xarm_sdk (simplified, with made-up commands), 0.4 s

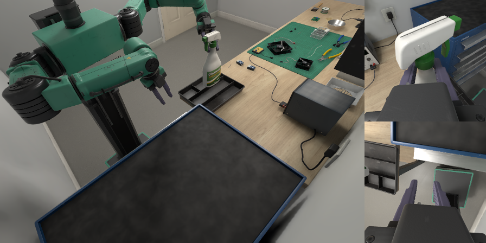R 358 100 242, 5 26 -97, -5 -97 -26, 30. L 327 435 281, 74 -51 -44, -57 -82 0, 31. Camera 812 -232 752, -48 43 -76, 73 68 -9
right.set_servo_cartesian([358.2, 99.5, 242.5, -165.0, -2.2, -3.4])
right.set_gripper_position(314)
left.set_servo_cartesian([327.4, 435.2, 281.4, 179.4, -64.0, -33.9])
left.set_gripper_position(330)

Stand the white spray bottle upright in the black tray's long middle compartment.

right.set_servo_cartesian([357.6, 98.9, 242.7, -165.0, -2.2, -3.4])
left.set_servo_cartesian([327.8, 434.5, 249.1, 179.8, -64.4, -34.4])
left.set_gripper_position(0)
